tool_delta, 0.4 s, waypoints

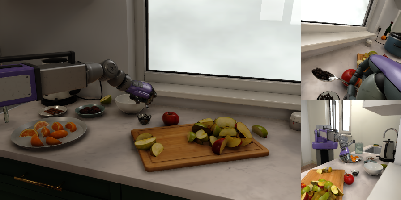R -19 368 1058, 13 90 42, 99 -15 2, 0, tips 18 39 103, 20 55 103, 7 32 70, -7 28 64, -17 31 57. Camera 470, 0 32 95, 100 0 0

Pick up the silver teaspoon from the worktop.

R565482527509503479500t500505498i501495497m500500500r500500499l501500501
